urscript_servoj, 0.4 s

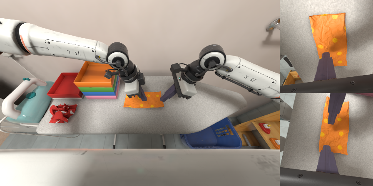R joints 63 51 -65 119 -94 82 154, 392 -120 934, 1 36 -93, 100 0 1, 0. L joints 102 23 -110 109 -81 53 -9, 396 -21 933, 0 -34 -94, 100 0 0, 0. Torso joints 385. Base. Head 0 55. Camera 142 0 1343, 57 0 -82, 0 -100 0
servoj([1.1071, 0.8849, -1.1406, 2.0841, -1.6448, 1.4255, 2.6895]) # right
rq_move(255) # right
servoj([1.7849, 0.4086, -1.9157, 1.8944, -1.4059, 0.9273, -0.1654]) # left
rq_move(255) # left
set_torso([0.385])
set_base([0.000, 0.000, 0.0000])
set_head([0.0008, 0.9587])

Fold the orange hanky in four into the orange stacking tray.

servoj([1.0070, 0.9625, -1.1390, 2.1419, -1.6623, 1.3099, 2.6525]) # right
rq_move(254) # right
servoj([1.7218, 0.3487, -1.9378, 1.9312, -1.5397, 0.7916, -0.0254]) # left
set_head([-0.0006, 0.9576])
